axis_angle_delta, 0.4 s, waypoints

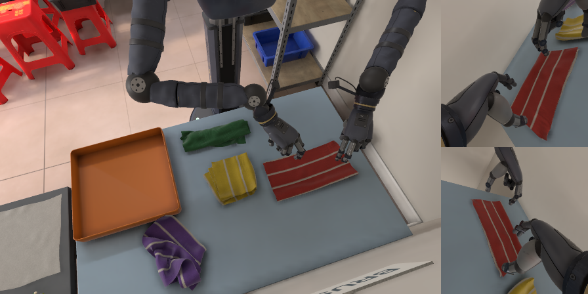R 524 20 95, 18 4 -98, 75 64 16, 75, tips 14 2 124, 23 92 125, 7 92 125, -10 41 66, -21 39 59. L 573 199 94, 17 -6 -98, -81 57 -17, 75, tips 15 -2 124, 24 -92 126, 6 -92 125, -10 -41 66, -21 -39 60. Base. Camera 829 -262 847, -44 10 -89, 28 96 -3

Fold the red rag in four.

right position: 0.9 4.1 -0.4; rotation: -0.19 0.18 0.97 25.4; gripper: 7.5; thumb: 0.0 0.0 0.0; index: 0.0 0.0 0.0; middle: 0.0 0.1 0.0; ring: 0.0 0.0 -0.1; little: 0.0 0.0 -0.1
left position: 3.4 -4.2 -0.2; rotation: 0.21 0.14 -0.97 26.6; gripper: 7.5; thumb: 0.0 0.0 0.0; index: 0.0 0.0 0.0; middle: 0.0 0.0 0.0; ring: 0.0 0.0 0.0; little: 0.0 -0.1 -0.1
base: 0.0 0.0 0.0
